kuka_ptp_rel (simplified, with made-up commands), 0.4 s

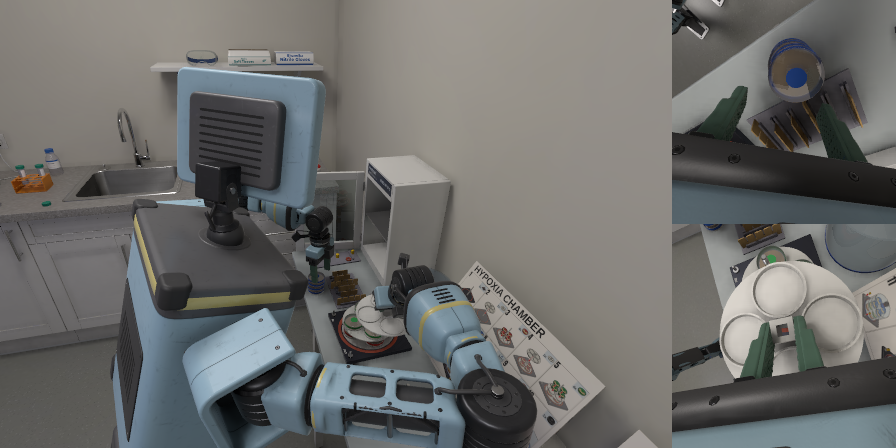R joints 118 50 -97 124 -88 52 7, 438 -92 204, 21 54 -82, 92 -39 -2, 22. L joints 99 56 -88 114 83 -85 -2, 438 257 88, 1 -3 -100, 87 49 0, 74. Torso joints 465. Base. Camera -72 -628 850, 47 74 -49, 85 -53 2

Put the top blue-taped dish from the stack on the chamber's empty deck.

R: PTP_REL {A1 -2.54, A2 -14.42, A3 0.87, A4 -11.14, A5 0.73, A6 -0.96, A7 -2.92}
R: GRIP(13.5)
L: PTP_REL {A1 -0.40, A2 2.67, A3 -0.11, A4 0.51, A5 -0.18, A6 0.16, A7 1.99}
SET_torso({t1 1.1})
